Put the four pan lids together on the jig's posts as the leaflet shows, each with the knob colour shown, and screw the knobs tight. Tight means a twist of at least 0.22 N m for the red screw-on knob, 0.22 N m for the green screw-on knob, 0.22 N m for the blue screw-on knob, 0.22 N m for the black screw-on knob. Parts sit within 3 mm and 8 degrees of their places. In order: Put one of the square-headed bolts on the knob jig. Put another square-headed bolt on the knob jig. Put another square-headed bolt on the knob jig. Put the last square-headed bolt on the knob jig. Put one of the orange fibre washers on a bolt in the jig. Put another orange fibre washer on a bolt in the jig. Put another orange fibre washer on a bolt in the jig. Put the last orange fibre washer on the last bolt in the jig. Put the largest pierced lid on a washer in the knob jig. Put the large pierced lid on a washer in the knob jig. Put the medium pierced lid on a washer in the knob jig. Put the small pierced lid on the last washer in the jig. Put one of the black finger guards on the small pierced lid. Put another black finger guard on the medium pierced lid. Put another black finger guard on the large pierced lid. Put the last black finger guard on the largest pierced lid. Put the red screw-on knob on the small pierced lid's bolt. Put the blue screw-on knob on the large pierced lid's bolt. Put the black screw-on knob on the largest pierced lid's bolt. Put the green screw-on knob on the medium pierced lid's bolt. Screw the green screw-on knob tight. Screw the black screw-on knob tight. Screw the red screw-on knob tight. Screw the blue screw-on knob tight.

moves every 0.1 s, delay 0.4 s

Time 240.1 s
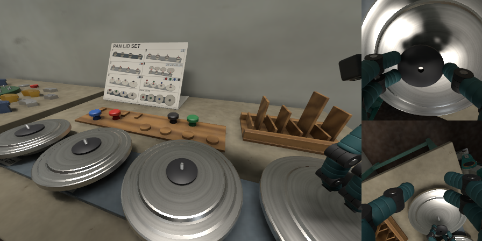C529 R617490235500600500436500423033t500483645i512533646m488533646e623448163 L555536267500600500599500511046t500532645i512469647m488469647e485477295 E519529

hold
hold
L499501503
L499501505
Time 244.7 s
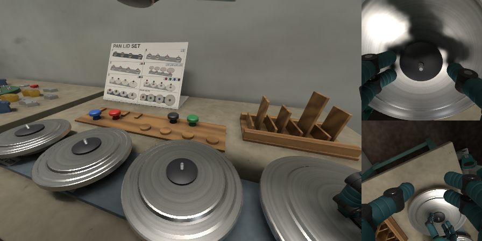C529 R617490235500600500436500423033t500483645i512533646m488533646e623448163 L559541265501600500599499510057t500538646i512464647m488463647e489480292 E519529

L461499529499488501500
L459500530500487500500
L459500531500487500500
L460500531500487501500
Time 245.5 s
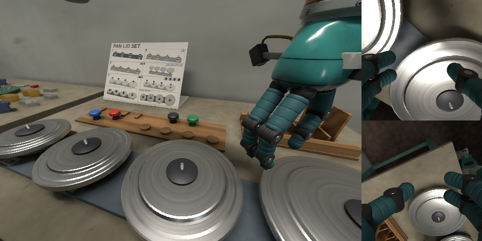C529 R617490235500600500436500423033t500483645i512533646m488533646e623448163 L534533285501600500593499537058t500538646i512463647m488463647e464475307 E519529

L459500531499488501500
L459500531500487500500
L459500530500487500500
L459500530500487500500
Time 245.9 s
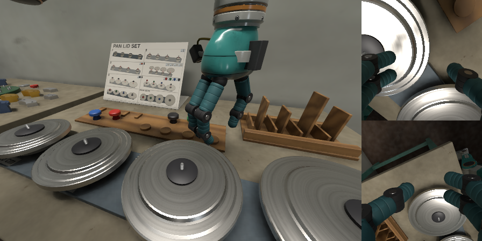C529 R617490235500600500436500423033t500483645i512533646m488533646e623448163 L516533299501600500584499555058t500538646i512463647m488463647e444475311 E519529

L459500531500487501500
L459500531500487501500
L460500531500488500500
L458500531500487500500
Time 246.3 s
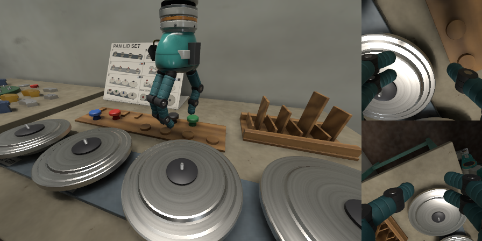C529 R617490235500600500436500423033t500483645i512533646m488533646e623448163 L498533313501600500571500570058t500538646i512463647m488463647e424474310 E519529

L458500531500487500500
L459500531500487500500
L460500530500488500500
L459501531501487500500
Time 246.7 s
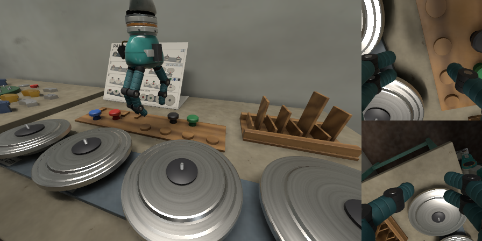C529 R617490235500600500436500423033t500483645i512533646m488533646e623448163 L480533327500600500556500583058t500538646i512463647m488463647e409472306 E519529

L459505531501487501500
L461510529500488501500
L462518528500488500500
L467522524501490500500
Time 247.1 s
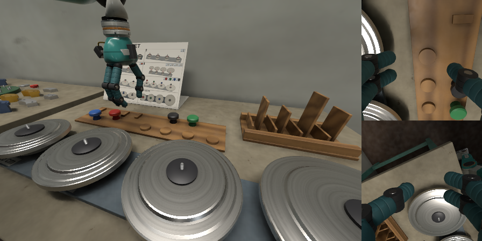C529 R617490235500600500436500423033t500483645i512533646m488533646e623448163 L462533341501600500539500592058t500538646i512463647m488463647e399470301 E519529

L477518517501493500500
L487511510500496500500
L495504504
hold
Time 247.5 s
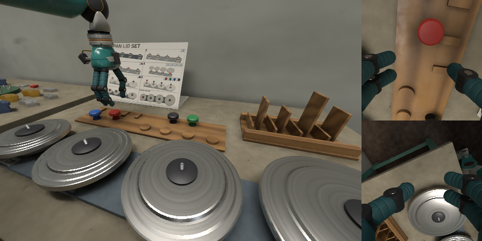C529 R617490235500600500436500423033t500483645i512533646m488533646e623448163 L445539353500600499521501598058t500538646i512463647m488463647e395471298 E519529

L501500500501500501500
hold
hold
L500502499t500495500i500505500m500505500
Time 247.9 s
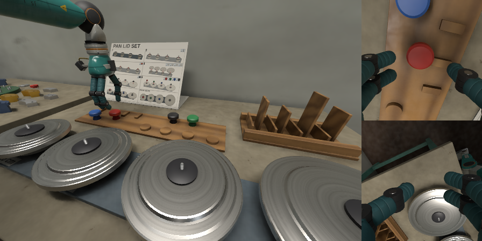C529 R617490235500600500436500423033t500483645i512533646m488533646e623448163 L440543357501600499516501599058t500538646i512463647m488463647e395473298 E519529

L500506499
L500514499t500495500i500505500m500505500
L500521499t500498500i500501500m500501500
L500519500t500494499i500504499m500504499
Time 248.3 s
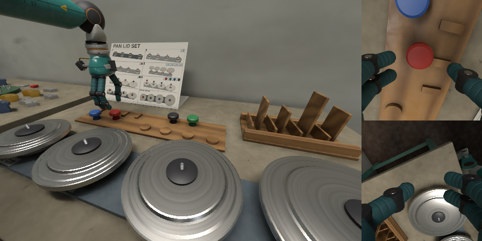C529 R617490235500600500436500423033t500483645i512533646m488533646e623448163 L440543357500600500516500599057t500538646i512463647m488463647e395473298 E519529

L500513501t500498500i500502500m500501500
L500507500t500495499i500504499m500504499
Lt500502500i500500501m500500501
Lt500502500
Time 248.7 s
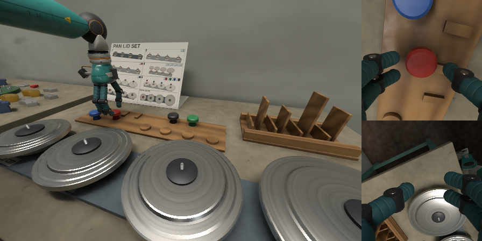C529 R617490235500600500436500423033t500483645i512533646m488533646e623448163 L440550357500600500516500599048t500533646i512468647m488468647e395476298 E519529

Li500499500
Lt500496501i500504500m500504500
Lt500489501i500512500m500512500
Lt500494499i500505499m500505499
Lt500497500i500502500m500503500
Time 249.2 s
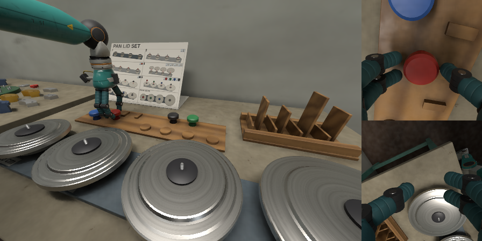C529 R617490235500600500436500423033t500483645i512533646m488533646e623448163 L440552357500600500516500599044t500531645i512469647m488469647e396478298 E519529

Lt500491497i500506498m500506498
Lt500482494i500513496m500513496
Lt500475490i500519494m500520494
Li500519494m500519494
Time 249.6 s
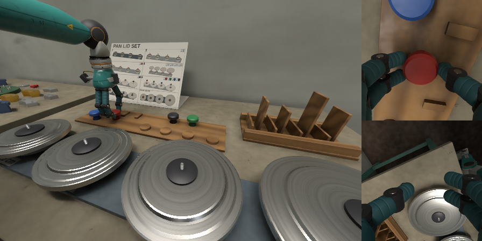C529 R617490235500600500436500423033t500483645i512533646m488533646e623448163 L440552357500600500516500599034t500526646i512475647m488475647e396478298 E519529

Lm500519494
hold
hold
hold
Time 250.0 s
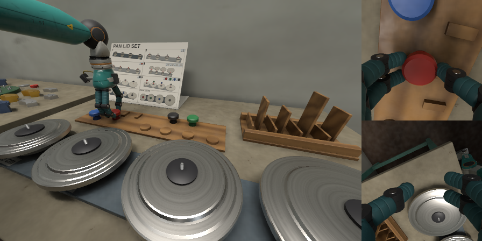C529 R617490235500600500436500423033t500483645i512533646m488533646e623448163 L440552357500600500516500599031t500524645i512476646m488475647e396478298 E519529

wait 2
L500499500
L500492500
L500484500
L497472497500497500500
L493462492500494500500e488477493
L487458486500490500500
L481461480500486500500
L478474475499483499500
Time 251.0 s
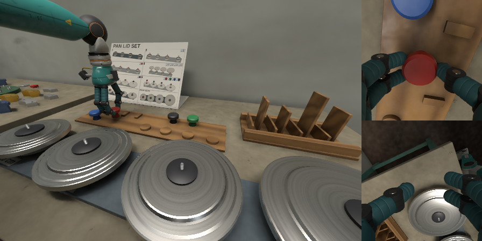C529 R617490235500600500436500423033t500483645i512533646m488533646e623448163 L440549357500600500516500599031t500524645i512476646m488475647e395476298 E519529

L477485475499481499500
L477494475499481500500
L477498475500482500500
L477500475500482500500
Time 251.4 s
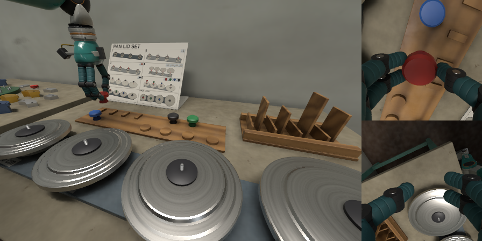C529 R617491235500600500436500423033t500483645i512533646m488533646e623448163 L434532351500600501501499600031t500524645i512476646m488476647e387466293 E519529

L476500474499481500500
L477500475499482500500
L477501475500482500500
L478507476500482499500
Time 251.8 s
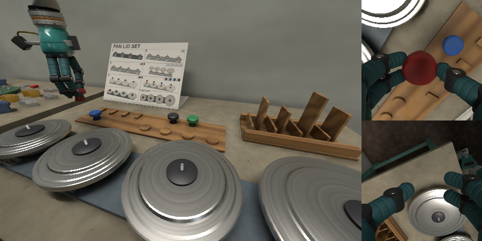C529 R617491235500600500436500423033t500483645i512533646m488533646e623448163 L424528340500600501473499596031t500524645i512476646m488476647e377459282 E519529

L480513478500484499500
L484514483499488500500
L490511490499492500500
L495506496
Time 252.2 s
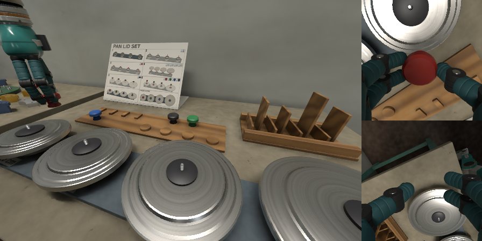C529 R617491235500600500436500423033t500483645i512533646m488533646e623448163 L414529329500600500447499585031t500524645i512476646m488476647e370451271 E519529

hold
hold
L501500500
hold
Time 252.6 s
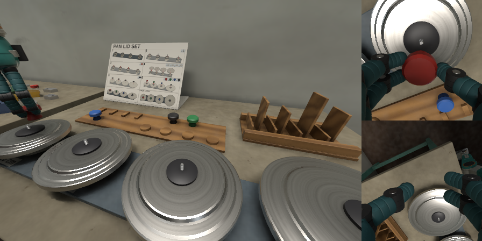C529 R617491235500600500436500423033t500483645i512533646m488533646e623448163 L407534321500600500431500573031t500524645i512476646m488476647e368446264 E519529

L499501499
L497502497
L496502496
L496501496
L496501496
L496502496
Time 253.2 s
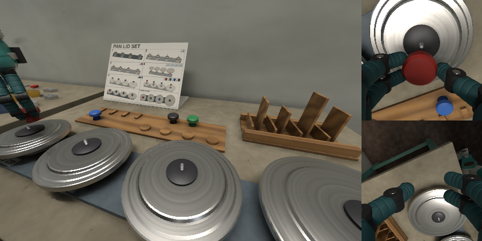C529 R617491235500600500436500423033t500483645i512533646m488533646e623448163 L406535321500600500431500573031t500524645i512476646m488476647e368446264 E519529

L497503497
L498504499
L499505500
L500506500
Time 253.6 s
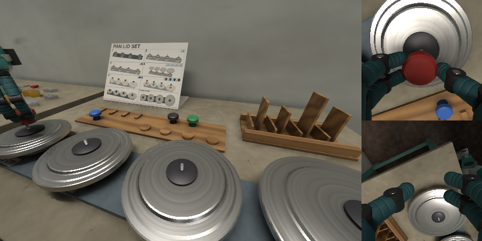C529 R617491235500600500436500423033t500483645i512533646m488533646e623448163 L404535319500600500431500573031t500524645i512476646m488476647e367445262 E519529

L500506500
hold
L500500500
hold
